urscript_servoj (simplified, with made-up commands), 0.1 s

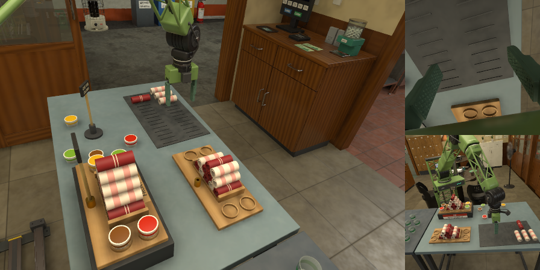R joints -6 55 87 0 39 -56, 966 97 104, 0 0 -100, 89 -46 0, 93. Torso joints 736. Base. Camera 255 -402 595, 70 38 -60, 53 -84 9
servoj([-0.1069, 0.9554, 1.5153, -0.0052, 0.6750, -0.9779])
rq_move(26)
set_torso([0.736])
set_base([0.000, 0.000, 0.0000])

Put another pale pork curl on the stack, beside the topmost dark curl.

servoj([-0.1482, 1.0004, 1.4185, -0.0026, 0.7210, -0.9383])
set_base([0.000, 0.000, 0.0002])
